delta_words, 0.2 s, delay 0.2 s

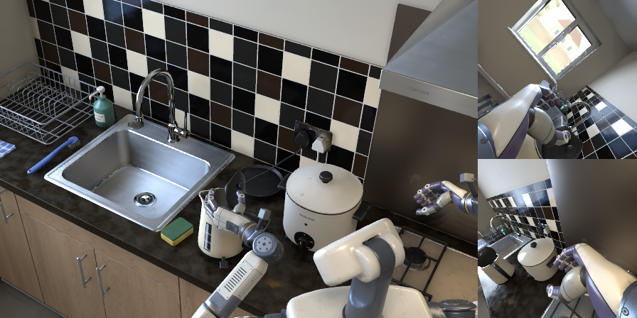R 514 1119 1232, -74 65 13, 18 0 98, 40, tips 15 19 124, 21 74 125, 4 74 125, -12 75 122, -28 77 110. L -15 1162 1311, -6 -1 100, 100 6 7, 60, tips 15 -9 125, 21 -84 126, 4 -85 125, -12 -85 122, -28 -87 109. Base. Camera 1479, 1 62 79, 100 -2 0

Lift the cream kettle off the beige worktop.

R right 7 down 4 away 2 tipnear 1 cw 2 tipright 4t500500500i500500500m500500500r500500500l500500500 L right 9 up 1 away 2 ccw 4 tipright 4 close 1t500500500i500500499m500501500r500500500l500499501 B500500500
